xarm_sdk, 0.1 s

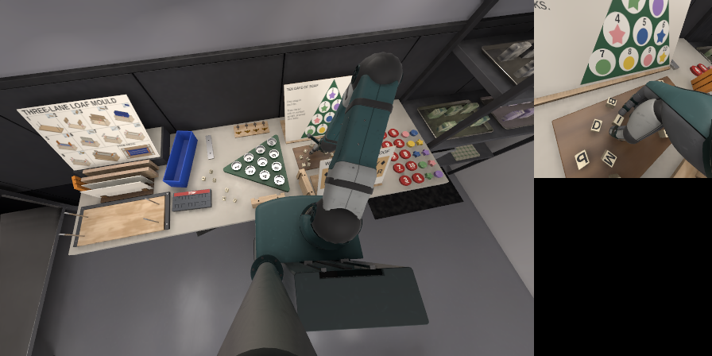R 496 -110 29, 2 36 -93, 67 -70 -25, 14, tips 15 26 124, 15 68 126, 7 43 74. Base. Head -3 68. Camera -3 170 893, 37 -2 -93, -5 -100 0
arm.set_servo_cartesian([495.8, -110.5, 29.1, -165.0, -14.7, 39.5])
arm.set_gripper_position(124)
arm.move_thumb(15.3, 26.4, 124.3)
arm.move_index(15.5, 67.6, 125.7)
arm.move_middle(6.6, 43.2, 73.8)
base.move(0.0, 0.0, 0.0)
head.move(-2.6, 68.0)

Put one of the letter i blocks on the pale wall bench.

arm.set_gripper_position(85)
arm.move_thumb(15.3, 31.4, 124.3)
arm.move_index(15.4, 61.6, 125.7)
arm.move_middle(6.0, 43.3, 73.7)
